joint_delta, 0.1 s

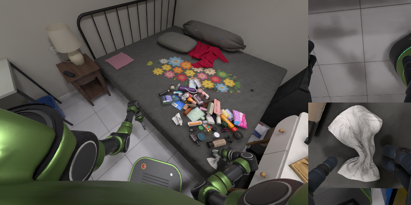R joints 50 -5 92 37 -102 69, 333 -421 36, -1 0 -100, -44 -90 0, 67, tips 0 -42 146, 12 41 147, -12 42 147. L joints 10 13 63 24 -106 36, 483 247 -7, 5 0 -100, -69 -73 -3, 126, tips 0 75 145, 12 -74 147, -12 -74 147. Torso joints 453. Base. Camera 102 17 947, 55 14 -82, 25 -97 0

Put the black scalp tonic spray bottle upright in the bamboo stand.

R493484582524512562501t500498500i500500500m500500500 B500500500
